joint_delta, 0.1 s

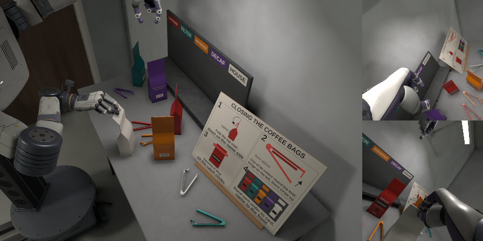R joints 78 23 -115 131 -15 -110 108, 482 -33 214, 71 2 -70, 70 1 71, 0, tips 15 41 124, 23 53 126, 6 53 125, -10 42 56, -22 42 51. L joints 105 33 -69 90 72 -98 52, 602 143 484, 0 0 -100, -100 0 0, 21, tips 15 -22 124, 15 -72 125, 6 -43 74, -10 -40 66, -21 -39 60. Torso joints 716. Base. Camera 745 -743 891, -2 71 -71, 100 4 1

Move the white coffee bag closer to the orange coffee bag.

R500499501499501500499500t500499500i500501500m500501500r500499500l500500500 L456528533522534544509501t500500500i500500500m500500499l500500500 B500500500
